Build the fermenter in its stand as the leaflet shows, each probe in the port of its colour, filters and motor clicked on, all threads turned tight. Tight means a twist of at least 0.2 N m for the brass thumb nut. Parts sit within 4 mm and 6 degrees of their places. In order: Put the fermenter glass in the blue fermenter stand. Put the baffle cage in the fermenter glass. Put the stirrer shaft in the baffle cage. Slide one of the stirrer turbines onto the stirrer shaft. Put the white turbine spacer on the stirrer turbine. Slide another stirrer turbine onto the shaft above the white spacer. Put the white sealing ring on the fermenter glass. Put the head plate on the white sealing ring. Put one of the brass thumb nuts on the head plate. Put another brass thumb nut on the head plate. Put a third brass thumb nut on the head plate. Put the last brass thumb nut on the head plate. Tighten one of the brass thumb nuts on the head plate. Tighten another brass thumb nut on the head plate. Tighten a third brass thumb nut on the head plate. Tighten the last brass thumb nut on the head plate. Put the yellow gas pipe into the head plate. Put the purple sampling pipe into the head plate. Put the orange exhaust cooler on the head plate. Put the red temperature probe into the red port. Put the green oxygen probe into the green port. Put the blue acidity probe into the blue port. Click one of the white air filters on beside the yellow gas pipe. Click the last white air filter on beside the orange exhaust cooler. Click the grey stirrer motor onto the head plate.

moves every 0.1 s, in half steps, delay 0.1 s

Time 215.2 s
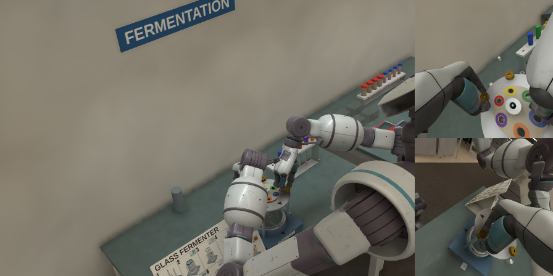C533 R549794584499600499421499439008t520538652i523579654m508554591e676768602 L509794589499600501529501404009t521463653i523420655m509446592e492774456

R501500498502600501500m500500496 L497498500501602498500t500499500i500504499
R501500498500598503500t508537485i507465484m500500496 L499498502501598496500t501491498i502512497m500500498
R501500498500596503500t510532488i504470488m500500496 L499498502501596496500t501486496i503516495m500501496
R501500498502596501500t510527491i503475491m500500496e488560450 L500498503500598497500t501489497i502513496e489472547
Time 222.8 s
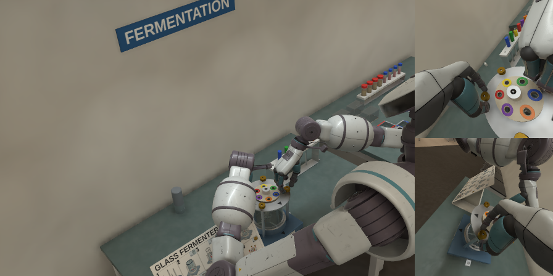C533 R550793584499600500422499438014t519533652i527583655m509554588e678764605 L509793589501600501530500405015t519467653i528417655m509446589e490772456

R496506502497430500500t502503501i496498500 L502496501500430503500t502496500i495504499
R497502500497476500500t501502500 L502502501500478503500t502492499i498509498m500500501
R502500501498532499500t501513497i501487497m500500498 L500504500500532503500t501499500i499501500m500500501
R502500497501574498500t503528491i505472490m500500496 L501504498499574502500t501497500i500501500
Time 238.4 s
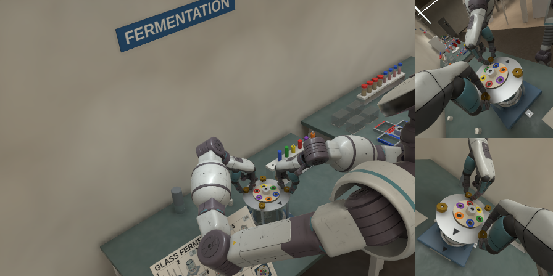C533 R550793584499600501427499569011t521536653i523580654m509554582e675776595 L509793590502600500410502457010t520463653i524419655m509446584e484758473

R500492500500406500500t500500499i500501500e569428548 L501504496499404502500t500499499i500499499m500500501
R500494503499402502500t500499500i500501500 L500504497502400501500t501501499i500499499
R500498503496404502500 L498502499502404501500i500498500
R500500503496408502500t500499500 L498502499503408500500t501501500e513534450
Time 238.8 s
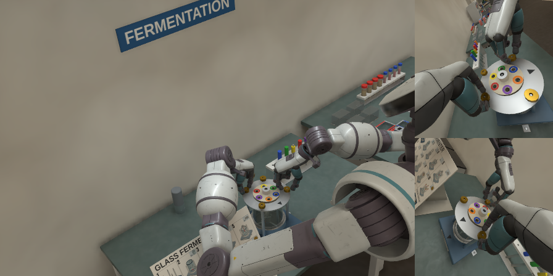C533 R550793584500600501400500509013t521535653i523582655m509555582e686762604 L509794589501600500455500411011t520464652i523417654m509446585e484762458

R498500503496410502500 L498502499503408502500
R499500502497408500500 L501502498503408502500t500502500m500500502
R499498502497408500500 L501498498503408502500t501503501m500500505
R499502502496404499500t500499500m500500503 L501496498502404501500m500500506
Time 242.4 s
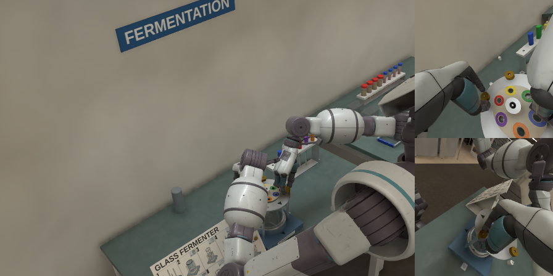C533 R549794584500600499422499437011t521537653i523580655m509555592e679753611 L509794589499600501530501405008t522461652i523419654m508446592e492775456

R503498500500590503500t505537484i507464484m500499496 L499498502501590498500t505460481i507539482
R503498500502588501500t506537484i507465484 L499498502501590496500m500500496
R501498498502590501500t505536485i506466485m500500496 L500498503501590496500t506460482i508540482m500500496
R501498498502592501500t505533487i506468486m500500496 L500498503500592497500m501500496
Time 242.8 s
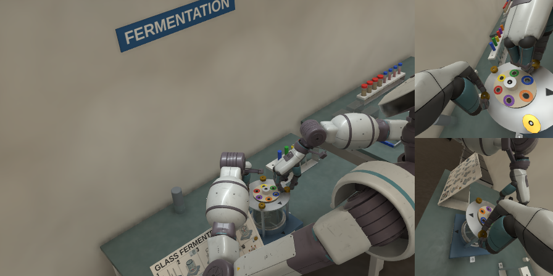C533 R550794584500600499400500495007t520539652i524578654m509554588e687757607 L509794589500600501468501405005t520459652i525420653m508446586e485765455

R501498498502596501500t505530489i505471489m500500496 L502498504500594497500t508462482i506538483m501500496
R500498497502598501500t506524492i502476491m500500496 L502498504500598497500t507465485i506534486m500500496
R500498497504602501500t505519494i501481494m500500496 L503498502500602497500t506468487i505530488m500500496
R500498497504590501500t503512497i501488497m500500498 L504496501498590499500t504479493i503520494m500500499
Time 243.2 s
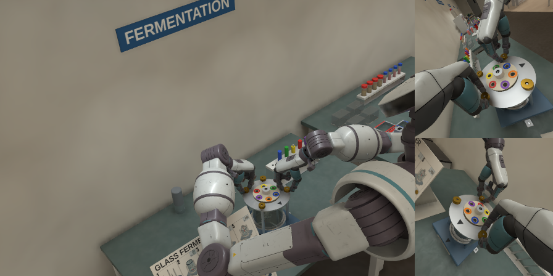C533 R550794584499600500419499559008t520538652i524578654m509554583e680770600 L509794589501600502415502447006t520459652i524420654m509446581e484759468

R500498500503548500500t500504499i501497499m500500502 L504494501498546499500t501495499i500505499m500500502
R500496500503496500500t499501500i501500500 L504492501497494500500t500500499i500500499
R500494500502444497500t500501500i501501500 L502496497497444500500t500499500i500499500
R500492500501412498500t500501499i501501500 L500500497499412502500t500499500i500499500
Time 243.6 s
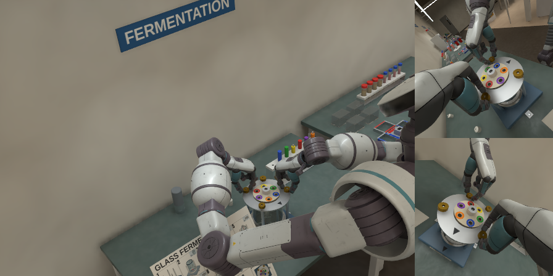C533 R550793584499600501423499563011t519536653i524580654m509554584e677771599 L509793590501600500413501451010t519463652i523419653m509446583e484758471

R500492503500402500500i500501500 L501504496500402500500t501499499i500499500
R500496503499404502500t500499499i500502500e549430541 L500504497502404501500i500499500
R500498503496408502500i500502500 L498504499502408501500
R499498504496410502500 L498502499502410501500e516534459
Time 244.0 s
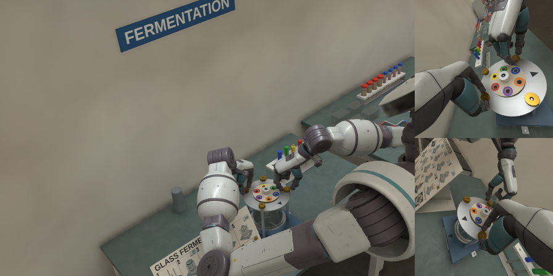C533 R550793583500600501400500502013t519535652i525582655m509554584e686758607 L509794589501600500462500408010t520463652i523417654m509446583e484763456

R499498504496412502500t501499500m500500502 L501502498502410501500t502498500i500502500m500500509
R498498503497410500500t501498501i499500500m500500505 L501500498503408502500t503491498i501509498m500500506
R497500500497408500500t502498501m500500506 L501500498502406504500t503484496i502516496m500499500
R497504500497404500500m500500505 L501496498500404503500t502486496i502514496m500500496
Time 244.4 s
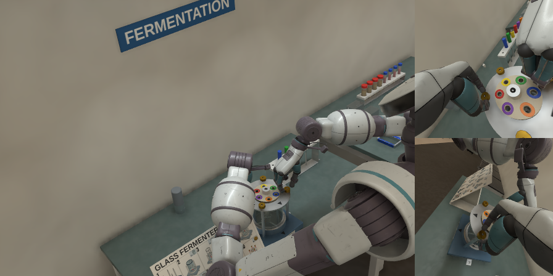C533 R550793584499600500418499442015t520533653i524583655m509554589e681751611 L509794589500600501524501403008t521460652i523419654m509445588e490772455

R497508500496414499500i499500500 L501492498500412503500t501490498i501511498m500500496
R497504500497446498500m500500502 L500494500502446504500t502493499i501508499m500500496
L500494500t502496499i501504499m500500496
L501494498500496503500t502497500i500501500m500500496
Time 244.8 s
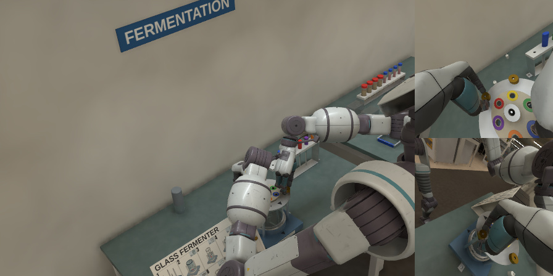C533 R549793584499600498447498415016t521533653i523583655m509554592e671751613 L509793589499600501560502420009t521462652i523420654m509445582e496778461

R501500498500500500500 Lt501498500i500498500m500499497
Li499500500m500499500
R502502501500502500500t501502500i500499500 L499502502500502500500t501496499i501505499m500500503
R500502500500510500500t500505500i500496500 L499506502500508500500t501489497i502512497
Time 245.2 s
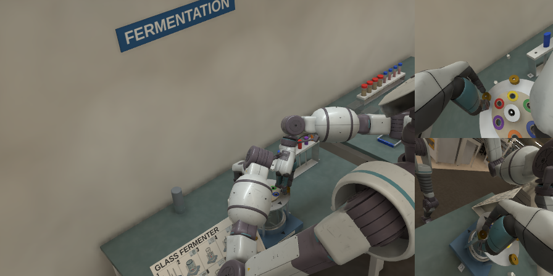C533 R550794584499600498447498415015t521533653i523583655m509554592e671751613 L509793589499600501560502420008t521461653i523419654m509445581e496777461

R501502498502524501500 L499508502499524502500t502481494i503518495m500500501
R503502500502554501500t500501500i500499500 L500508503497554500500t503476492i504521493m500500498
R502500501500580500500t502513496i502487496m500500498 L500506503498580499500t504472490i504526491m500499497
R502500501499590502500t504528490i505473490m500499496 L500508503500590497500t505474491i504524492
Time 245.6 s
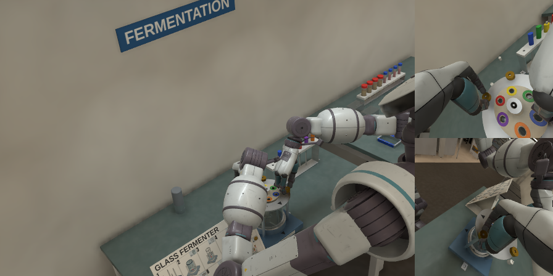C533 R550794584500600499422499438009t521537653i523580654m509554592e679752611 L509792589498600501530501405000t520452650i525427652m509445581e491772457

R500500503500588503500t504535486i506466485 L500512500500590497500t504484495i502516495
R502498501500586503500t504535486i506465485m500500496 L500514500498588496500t505483494i503516494m500500501
R500498500500586503500t506536485i505464484m500500496 L502514501498588496500t505485494i503515494m500501500
R502498501502588501500t507534486i503466485m500500496 L502514501498588496500t504492497i502508497m500500499
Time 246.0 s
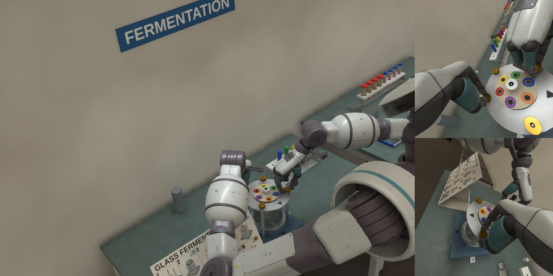C533 R550794583499600499400499494006t518539652i525578654m509554587e688756608 L509792589499600502469501405000t519451650i525428652m509445580e484763456

R500498503502592501500t508532488i505468487m500500496 L503514500497592498500t503497499i500503499
R500500503503594500500t507527490i504472489m500500496 L503514500497594498500t503502501i500499501
R500500503503598500500t506525491i505474491m500500496 L503512500497598498500t502504501i499497501
R500498500503594500500t503518494i503482494m500500498 L504512501498596499500t502505501i499496501
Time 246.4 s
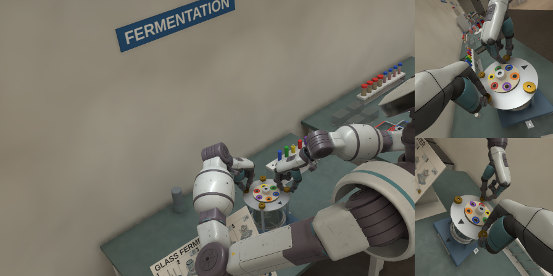C533 R550794584498600500417499556007t522539652i524579654m509554581e681768601 L509792590501600502418502443000t519452650i524428653m509444579e483758468

R500498500503558500500t499506498i500494498m500500501 L504510498t502507502i499494501m500500502
R500498500504508498500t498500500i499500500m500500503 L502508497497506500500t502511503i499491502m500501506
R500494503504454498500t499500500m500500502 L499510494497452500500t501513503i498490502m500503510
R500490503503416500500t499500500i500501500 L498514496497418500500t502515503m499501510
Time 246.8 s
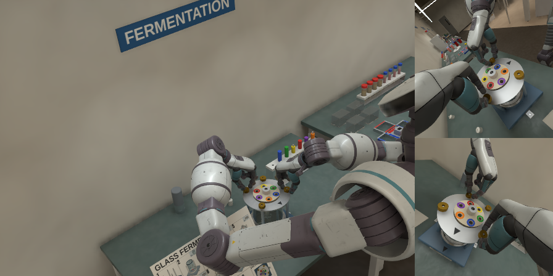C533 R550794583499600501425498566010t521537653i523581654m509554583e677771599 L510792590501600501412501453001t520455651i523419654m509446585e483757471

R500492503500402500500 L496514495498404499500t502516503
R499496502497402500500t500499500i500501500e551426542 L495514494500402500500t503518503m500500503
R496498502497406500500 L495516494503406500500t503519503m500499502e514544435
R498498503499410502500t500499500i500500499 L498510496503410500500t502510501e533560457
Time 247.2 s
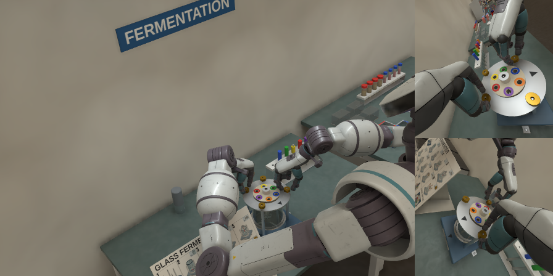C533 R550793583499600501400499505011t521536653i523583655m509554583e687757607 L509794589500600500459500409019t522472654i523416655m509446592e483763457

R499498504497412500500 L501500498503412500500t499498500e540558478
R502498504497414500500i500499500 L501498498502412501500t499494499m500500501
R499500502497412500500t500499500m500500502 L501500498502410504500t499494499
R497506500497408500500t500498500m500500504 L501500498500406503500
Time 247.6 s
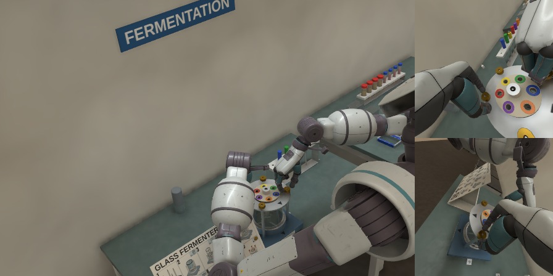C533 R550793584498600501415499447012t521536653i523583654m509554583e683750612 L509793589500600501519501402017t522469653i523416655m509446593e491773455

R496508502497408498500t501499501i500502501m499501510 L501496498500408503500t500499500
R499508502497442498500i500501500 L500500500500442503500t500497500i501504500
R497502500498488499500t501510498i501491498m500501503 L500504500500488503500
R501502498500538500500t502526492i504474492m500500497 L500506500499538502500t500496500i501504500
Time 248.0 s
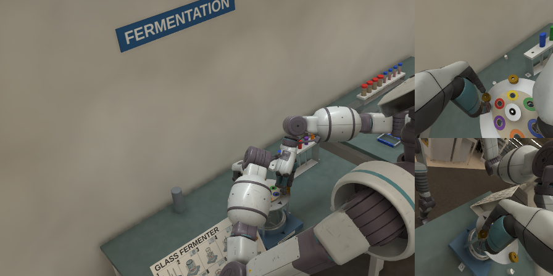C533 R549794584499600499443498418011t522536653i523582654m508554592e673750613 L509793589499600501556501417013t522466653i523419655m509446593e497779461

R502500497500574500500t504539484i507462484 L501502498499574502500i500502500
R504498498500588500500t506541481i508459481m500500496 L498500499500590500500t499500500
R503498500499590502500t508541481m500500496 L500502500501590498500t501483495i502519494m500500497
R502500501500588503500t508538483i507462483m500500496 L499502502501588496500t503467488i506535486m500501496
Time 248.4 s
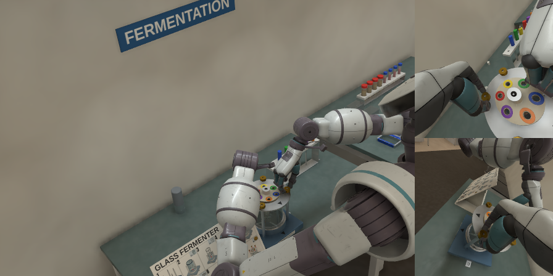C533 R550794584499600499408499461006t519540652i523579654m509554587e685751611 L509794589498600501504501400009t521462652i523420655m509446592e489771455

R501500498500586503500t508535485i506466485m500500496 L502500501501588496500t504464485i507539482m500501496
R501498498502586501500t508529489i505471489m500500496 L502500501500588497500t505465486i507538483m500500496
R501500498502590501500t508524492i502476491m500500496 L502500501498592496500t506468487i506535485m500500496
R501500498502596501500t509519494i499480493m500500496 L502500501498596496500t507472489i504531487m500500496
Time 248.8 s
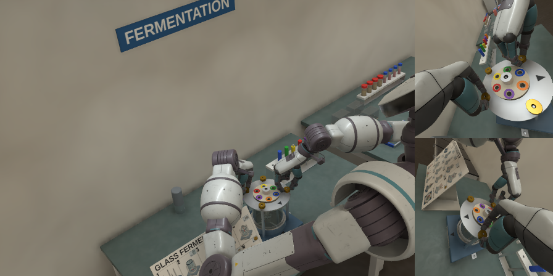C533 R550794584498600500402498521006t518540652i527579654m509554582e687758606 L509794589500600501444501417006t519461652i524422654m509446587e484763460

R500500497500600500500t509515496i499484495m500501497 L500500500500600497500t507477493i504525491m500500496
R500500497501600498500t507513497i501488497 L502498501500598497500t505484495i503519494
R500500497503566500500t501506499i501495499m500500501 L503496500498564499500t502493499i500508498m500500501
R500500497504518498500t499501499i501500500 L503494500498516499500t498499500i499500500
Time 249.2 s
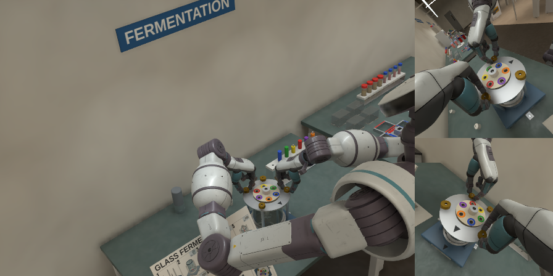C533 R550794584497600500433498574009t519537653i524578654m509555579e675772599 L509794590502600501407502464008t522463653i523421655m509446583e485758475

R501496498504462498500i501501500 L501496496497462500500t497499499i500499500m500500502
R500492500502422497500t500501499i500502500e560438536 L501502496499422502500t498499499
R502492501501404498500e568424543 L500504497500404503500t500499499i500500499m500500501
R500494503497402500500t500499500i500502500 L498502499502402501500t501502500i500499500
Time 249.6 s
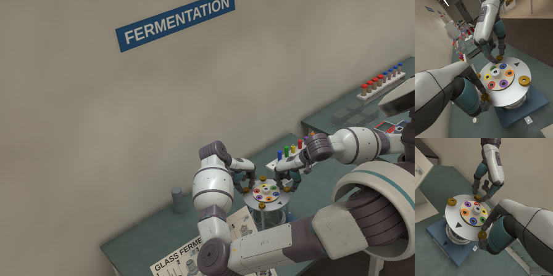C533 R550792584499600502409498540011t519537652i525581654m509555580e683762605 L509793589501600500430500429010t519463652i523419655m509446585e484760464

R499502502497406500500 L498504499503406500500i500498500
R498500503497410500500 L498502499504408501500t500502500
R499500502497410500500m500500502 L498500499503410502500t500501500e522536469
R499500502497412500500t501497500i499500500m500499505 L501498498503412502500t500501500m500500501
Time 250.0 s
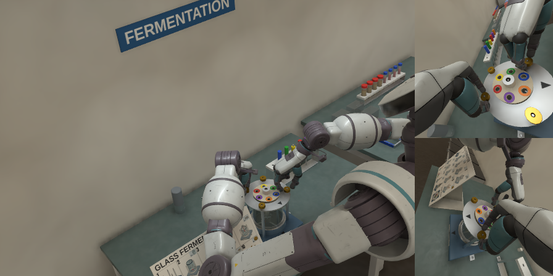C533 R550793584499600501403499478012t519536652i525583654m509555581e687751611 L509794589501600500486500401013t520465652i523417655m509446586e485766454

R499498502497412500500t502497501m500500507 L501498498503412502500
R499504502496408499500m500500508 L500496500502408504500m500500502
R497506500496404499500t502499501i499501500m500500508 L500494500500404503500t502502501m500499506
R497506500497434500500t501504500i499501500m500500505 L500494500502432504500t502498501
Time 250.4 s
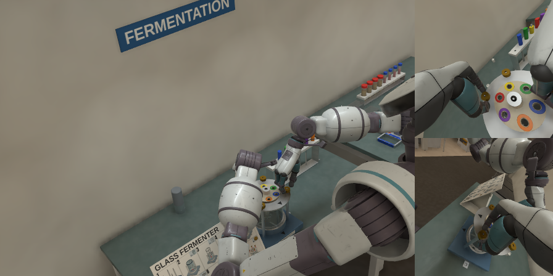C533 R550793584498600499435499424015t520533653i524584655m509554591e676748613 L509793589500600500547500412014t520466652i523417655m509446589e494775459

R498502499498478499500t501507499i500495499m500500502 L502500501502478504500
R500500500500530497500t503521494i503479494m500500497 L500502500500530503500t500496500
R500498497500568500500t504535487i506465487m500499496 L500500500500568500500t501494499i501508499
R501500498500586500500t506541481i508459481m500500496 L497498500500586500500t502479493i503524493m500500497
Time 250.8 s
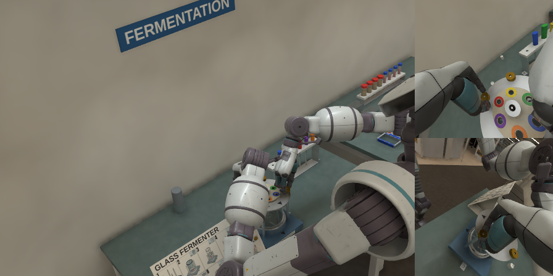C533 R549794584499600499427499432006t520540652i526579654m509554590e678749613 L509794589499600500537501407010t522463653i523418655m509445592e492774457

R503500500499586502500m500500496 L499498502501588498500t504465485i506537484m500501496
R503498500500584503500m500500496 L499498502501586498500t504461482i508541481m500500496
R502498501500584503500t512537484i506465484m500500496 L502498501501584496500t503463484i507540482m500500496
R500500503502584501500t512532487i505469488m500500496 L500498503501584496500t503465485i506539482m500500496
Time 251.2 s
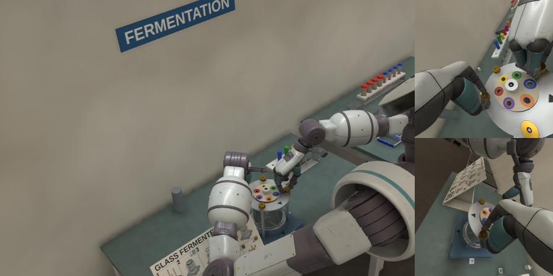C533 R550794583499600499401499485005t516540652i523579654m509554585e687751610 L509794589499600501478501402006t524459652i524420654m509445587e485765455

R500500503502586501500t511527490i504475491m500500496 L500498503500586497500t501468486i506536484m500500496
R502500501502590501500t511522493i503479494m500500496 L502498501500590497500t501472489i506532488m500500496
R501500496502596501500t510516496i502486496m500501497 L503498502500596497500t499477492i504527491m500500496
R500500493502600501500t510513497i502489497 L504500501500600497500t499479493i499524492m500500496
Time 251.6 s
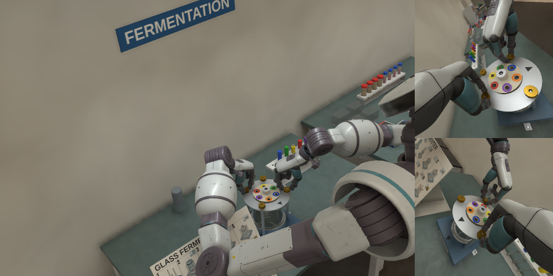C533 R550794585498600500411498546004t517541652i524577654m509554580e684762605 L509794589501600501425501434005t523461652i531423654m509445582e483759464

R499500489502584501500t506507498i501494498e422562467 L502496504498584499500t500487496i497513495m500500499
R495500491501542498500t501501500i500499500m500499501 L498494506498542499500t500496499i504502500m500500502
R495500494502490497500t500499500i499500500 L496496505497490500500t498499499i504498500
R496496495502440497500i500501500 L497500500499440502500t496499499i502498500
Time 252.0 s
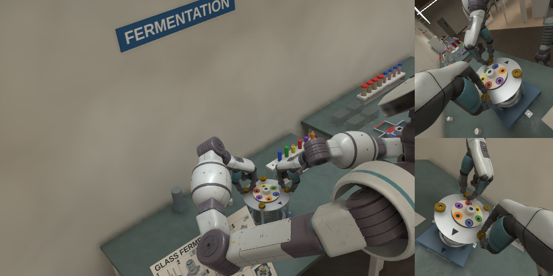C533 R550794584498600501431498572008t514538652i523579654m509554580e676769601 L509793590502600500408502461009t527463653i528421655m509446582e484757473

R499494494501410498500t503500500 L500504497499410502500i501498500
R500494500498402499500i500501500 L501504496502402501500t498500500i501499500
R499496502497404500500t501498500i499502500e546428535 L500502497502404501500t500501500i502498500
R498498503497408500500 L500502500502410501500i502498500e522546449
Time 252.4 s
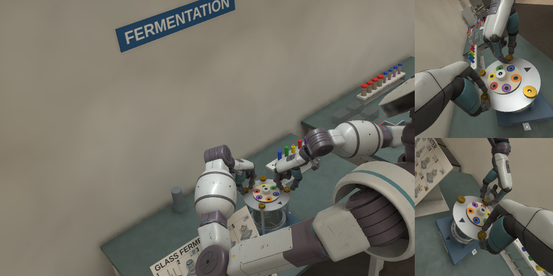C533 R550793584499600502401499516010t517537652i523582654m509554580e686756608 L509793589501600500450500414010t523463652i530419655m509445583e483761458

R500500503496412502500t501498499i500502499 L498502499502414501500e536560467
R500500503496416499500t502498500i500501500m500500503 L501504498503414502500t500501500i499499500m500500501
R499498502497416500500t503497500m500500507 L498500499503414502500t500503500i497500500m500500504
R497498500497414500500t503498501m500500508 L500496500503414502500t499503500i496500500m500500506
